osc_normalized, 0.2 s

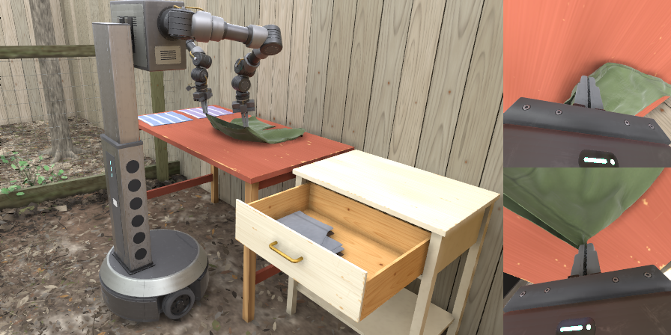R 461 -178 920, 16 0 -99, 76 -64 13, 3. L 457 188 920, 16 1 -99, 95 27 16, 2. Base. Camera -736 -1656 1422, 60 71 -36, 77 -64 3

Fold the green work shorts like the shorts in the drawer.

[-0.241, -0.003, -0.155, -0.004, 0.068, 0.000, 0.95, -0.235, -0.002, -0.154, 0.001, 0.086, 0.013, 1.00, 0.000, 0.000, 0.000]
